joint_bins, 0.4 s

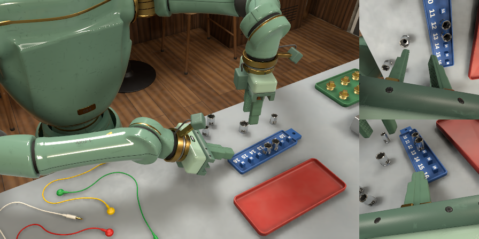R joints 94 12 -85 80 -103 31 -19, 630 156 24, 26 85 -46, 96 -29 0, 0. L joints 114 42 -81 88 137 -126 -27, 607 241 86, 1 0 -100, 88 -48 1, 36. Torso joints 136. Camera 1001 -233 575, -62 44 -65, 58 82 0

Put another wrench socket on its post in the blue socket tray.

128 128 128 128 128 128 128 0 128 142 134 161 140 119 103 82 128
